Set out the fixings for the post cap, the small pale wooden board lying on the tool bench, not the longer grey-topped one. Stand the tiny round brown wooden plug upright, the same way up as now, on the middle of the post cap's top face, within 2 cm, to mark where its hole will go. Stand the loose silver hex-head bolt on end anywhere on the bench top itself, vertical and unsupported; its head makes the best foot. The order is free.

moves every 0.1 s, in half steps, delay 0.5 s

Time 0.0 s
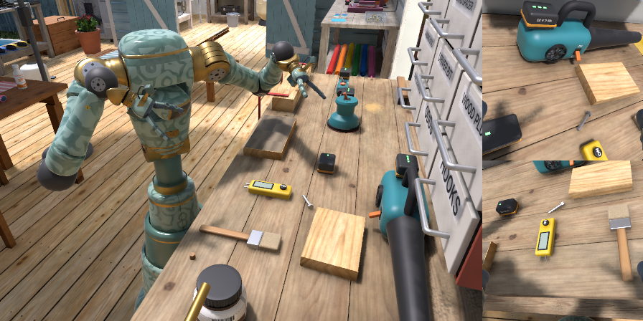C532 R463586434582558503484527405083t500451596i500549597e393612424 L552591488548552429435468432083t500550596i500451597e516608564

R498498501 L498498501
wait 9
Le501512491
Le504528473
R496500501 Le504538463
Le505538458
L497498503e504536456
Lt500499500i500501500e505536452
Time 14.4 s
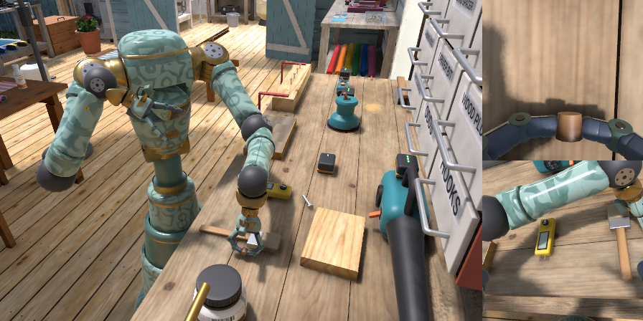C532 R462586434582558503484527405083t500450596i500549597e392612424 L505645397491594467404500526009t500514584i500494585e514609475

L535514587500474500500
L529522575500472500500
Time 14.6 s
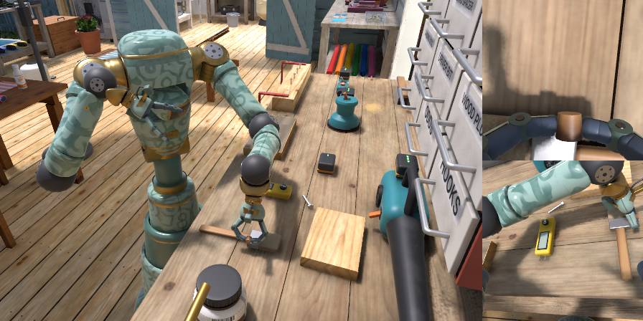C532 R462586434582558503484527405083t500450596i500549597e392612424 L509643406494594466401500517009t500514584i500493585e521611483

L520528553500478500500
L509530527500486500500
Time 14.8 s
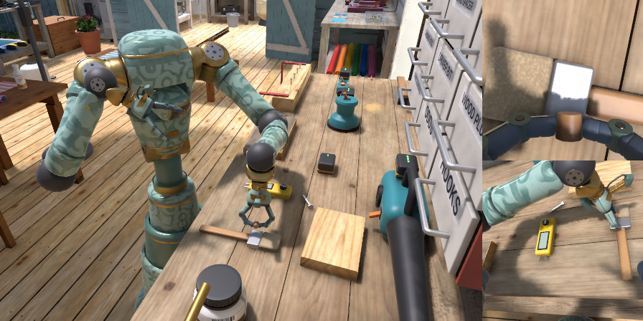C532 R462586434582558503484527405083t500450596i500549597e392612424 L514642417497594466400500508009t500514584i500493585e527613493

L503526508500492500500
L498518501
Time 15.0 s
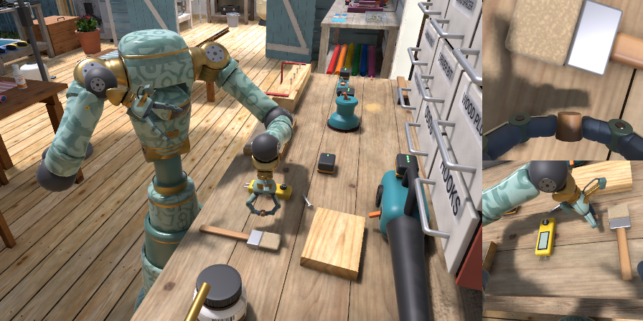C532 R462586434582558503484527405083t500450596i500549597e392612424 L517643425500594466400500501009t500514584i500493585e530614503

L498510501
hold
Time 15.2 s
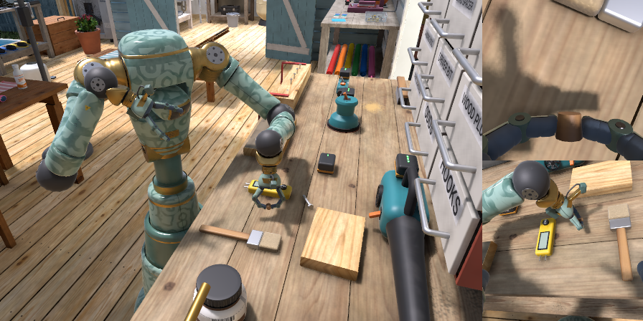C532 R462586434582558503484527405083t500450596i500549597e392612424 L520646432503594466400500490009t500514584i500493585e531615509

L499500503
hold
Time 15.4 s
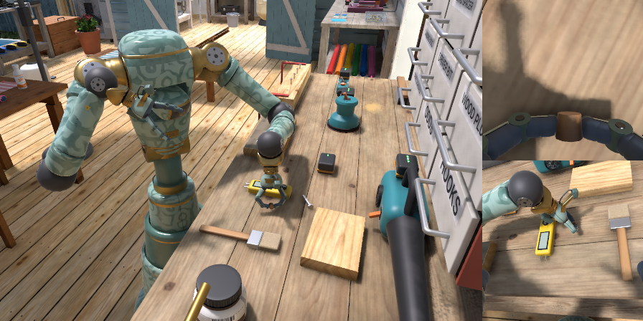C532 R462586434582558503484527405083t500450596i500549597e392612424 L521649434505594466401500486009t500514584i500493585e530616510

hold
hold
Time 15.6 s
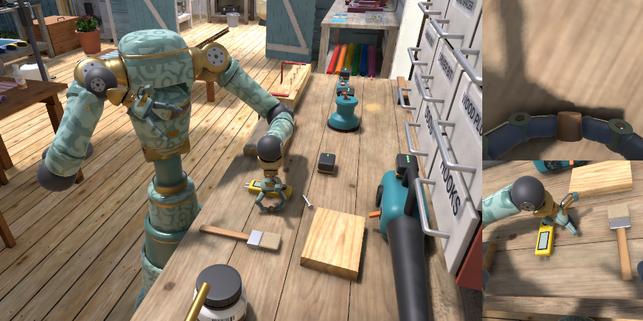C532 R462586434582558503484527405083t500450596i500549597e392612424 L521651434505594466401500485009t500514584i500493585e530616510

hold
L496500501
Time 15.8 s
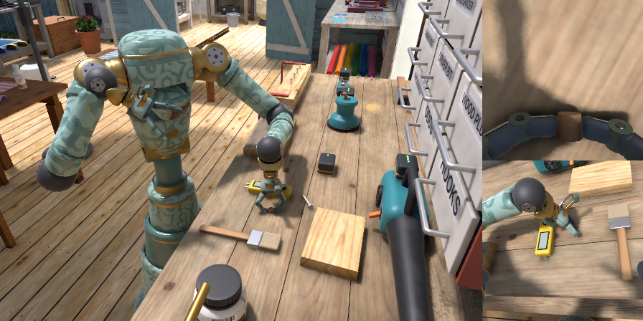C532 R462586434582558503484527405083t500450596i500549597e392612424 L521652434505594466401500485009t500513584i500493585e530616510

hold
hold
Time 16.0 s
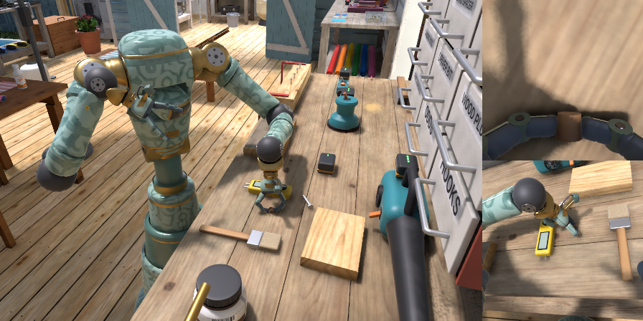C532 R462586434582558503484527405083t500450596i500549597e392612424 L521652434505594466401500485009t500513584i500493585e530616510

hold
Lt500499499i500502499
Lt500501500i500501500
Lt500502500i500498500
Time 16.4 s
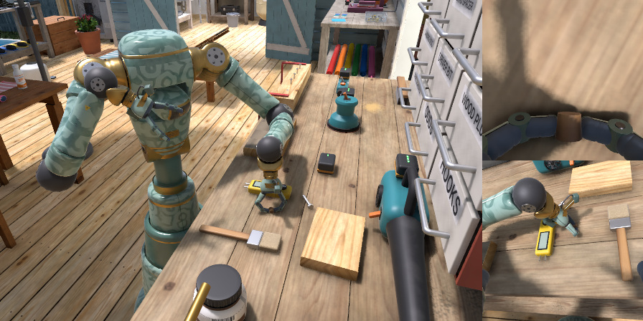C532 R462586434582558503484527405083t500450596i500549597e392612424 L521652434505594466401500485009t500513584i500493585e530616510

Lt500504500i500496500
Lt500508500i500489500
Lt500508501i500488500
Lt500507501i500488500
Li500491500
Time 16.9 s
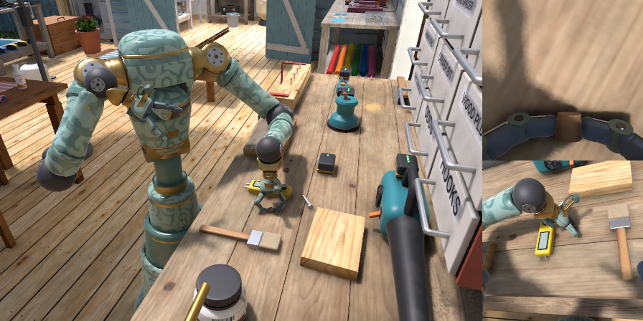C532 R462586434582558503484527405083t500450596i500549597e392612424 L521652434505594466401500486011t500515584i500493585e530617510

hold
hold
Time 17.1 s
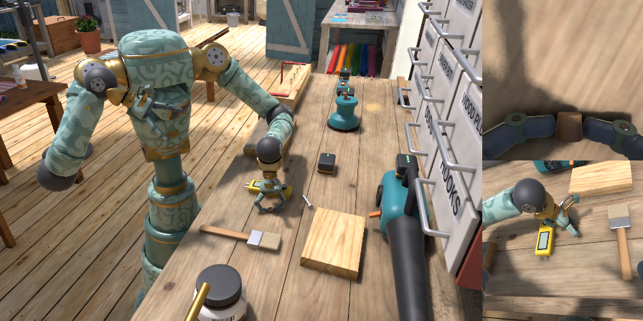C532 R462586434582558503484527405083t500450596i500549597e392612424 L521652434505594466401500486020t500519584i500487584e530617510

L498496501503500501500t500495501i500501500
L498490501509500501500t500492499i500505499
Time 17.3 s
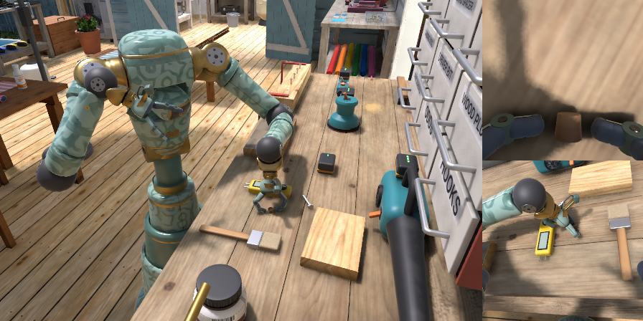C532 R462586434582558503484527405083t500450596i500549597e392612424 L521652434505594466401500485030t500522584i500481584e530617510

L498488501516500503500t500493499
L498490501524500503500t500496499
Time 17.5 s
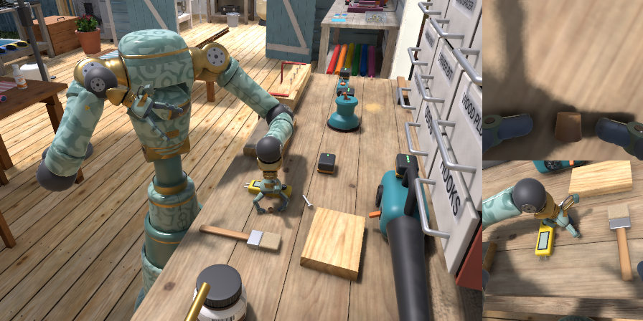C532 R462586434582558503484527405083t500450596i500549597e392612424 L521652434505594466401500485034t500523584i500478584e530617510

L499494503531500504500t500504501i500501501e500486456
L499494503534500506500t500502500i500503500
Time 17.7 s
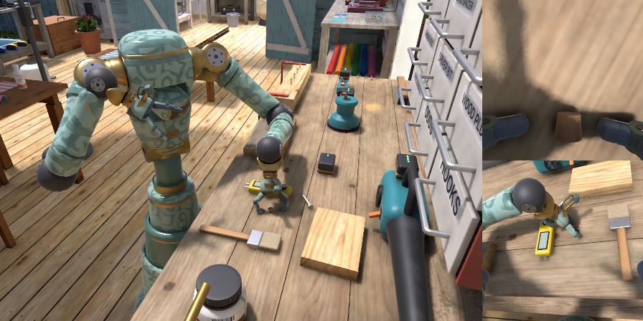C532 R462586434582558503484527405083t500450596i500549597e392612424 L521651434505594467401500486034t500523584i500477584e530616510

L497496503535500505500t500503501i500501501
L497498503535500505500t500497499i500505499
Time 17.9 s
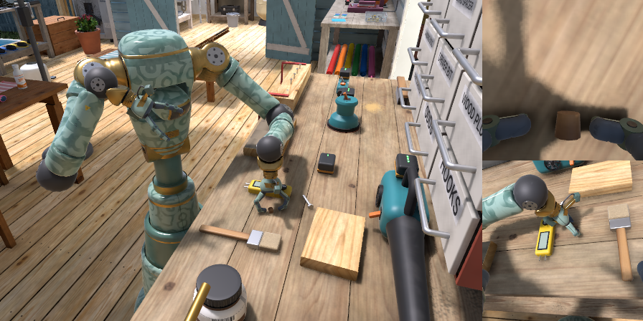C532 R462586434582558503484527405083t500450596i500549597e392612424 L521650434504596472401500486025t500517584i500481584e530616508

L497498503534500506500t500500501i500499501
L496500501534500506500e490476451
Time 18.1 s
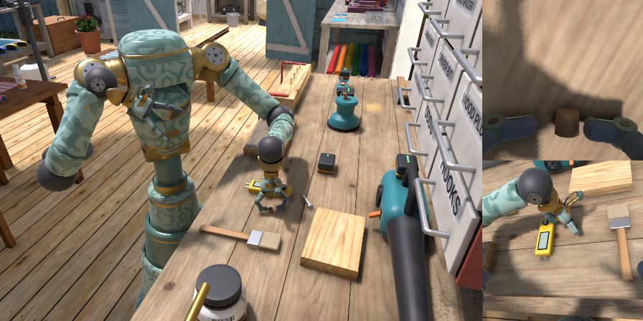C532 R462586434582558503484527405083t500450596i500549597e392612424 L521650434502599487401500486025t500518584i500482584e530614503

L496502501535500505500
L499502503535500505500e487472449
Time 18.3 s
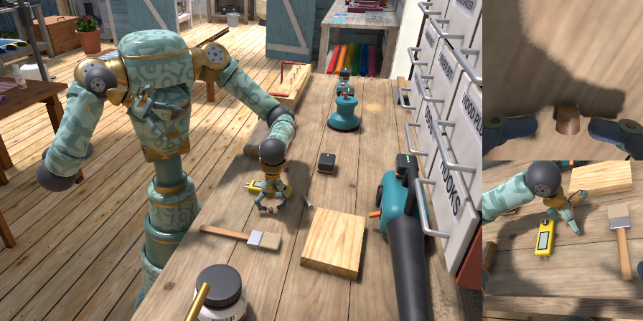C532 R462586434582558503484527405083t500450596i500549597e393612424 L520650434500600501401500486024t500519584i500483584e529613498

L499502503531500504500e489470455
L501500502524500503500
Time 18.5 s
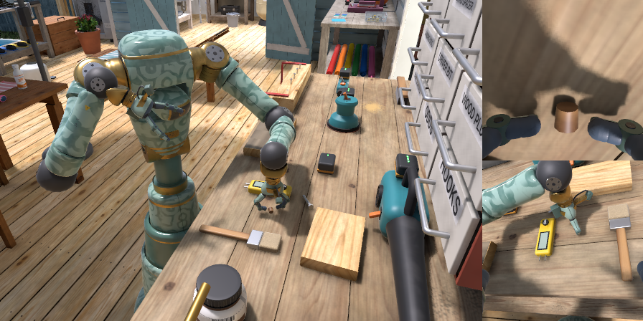C532 R462586434582558503484527405083t500450596i500549597e393612424 L520650435498599510401500486021t500517584i500485584e527612493

L498502501516500503500e486482471
L499508503509500501500
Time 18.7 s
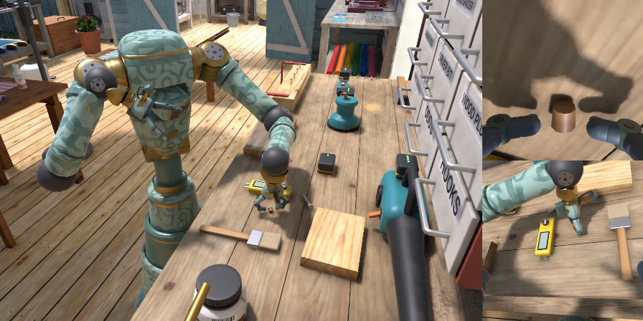C532 R462586434582558503484527405083t500450596i500549597e392612424 L520650435496596527401500486025t500518585i500483585e526609488

L501506502
hold
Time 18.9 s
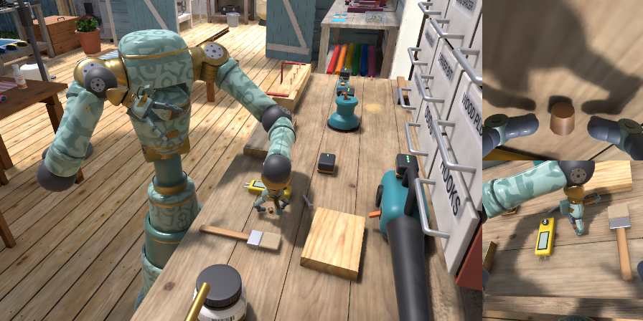C532 R462586434582558503484527405083t500450596i500549597e392612424 L520650435495593536401500486025t500518585i500483585e525606483

L501502502500500500500
hold
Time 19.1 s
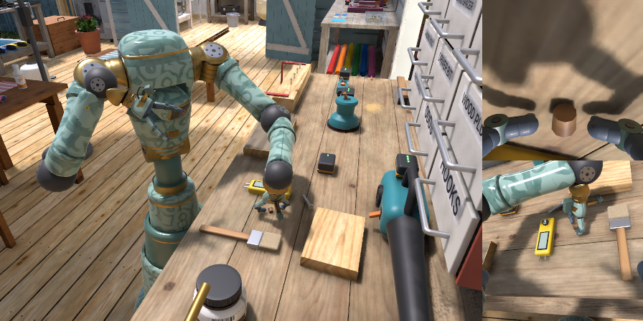C532 R462586434582558503484527405083t500450596i500549597e392612424 L520651435494591542401500486025t500518585i500482585e524604480

hold
L499502504e503494497
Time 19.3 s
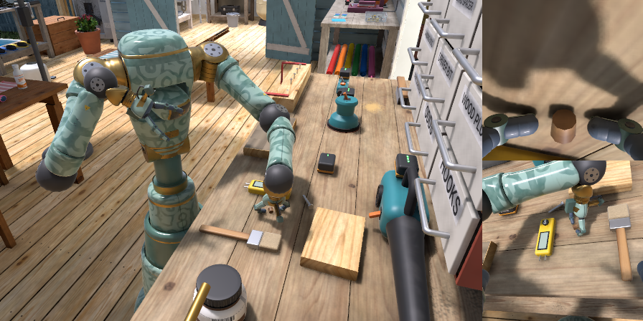C532 R462586434582558503484527405083t500450596i500549597e392612424 L520651435494590543401500486025t500518584i500482585e523604479

Lt500495500i500505500e504492499
hold
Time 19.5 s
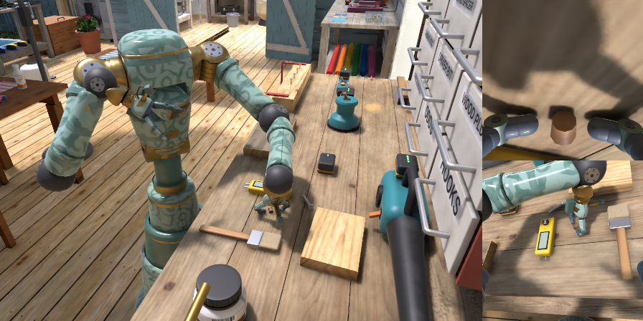C532 R462586434582558503484527405083t500450596i500549597e392612424 L520652435494590543401500486025t500518584i500483585e523604479

L500500506
Li500505500
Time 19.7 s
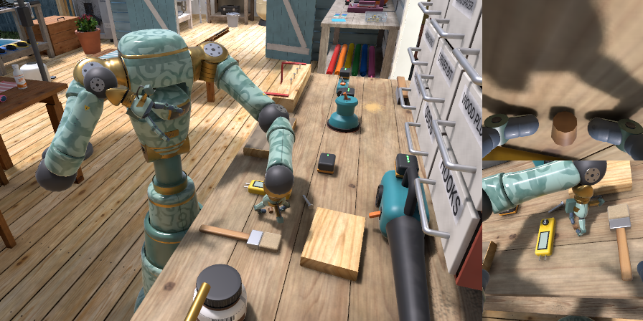C532 R462586434582558503484527405083t500450596i500549597e392612424 L520652435494590543401500486025t500518584i500483585e523604479

L499500504t500498501i500505501
hold
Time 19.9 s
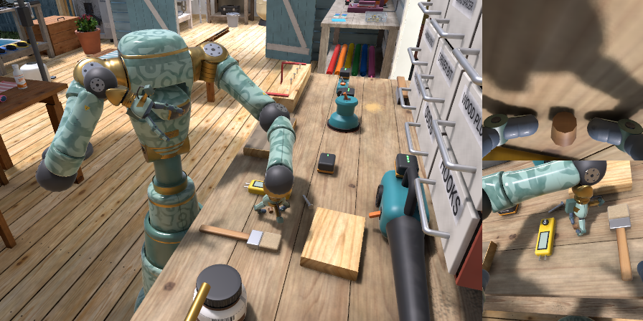C532 R462586434582558503484527405083t500450596i500549597e392612424 L520652435494590543401500486024t500518584i500483584e524603479

Lt500497500i500505500
Lt500500501i500502500
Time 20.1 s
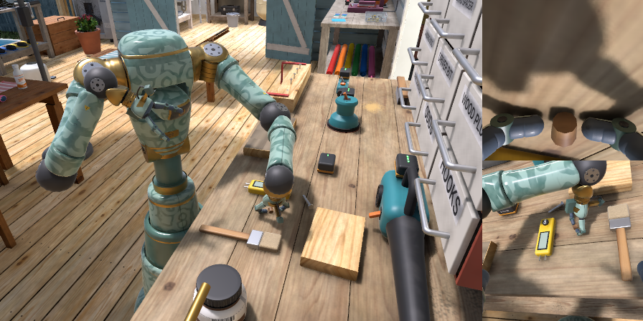C532 R462586434582558503484527405083t500450596i500549597e392612424 L520652435494590543401500486016t500514584i500487584e524603479

Lt500499499i500504498
Lt500498498i500505497
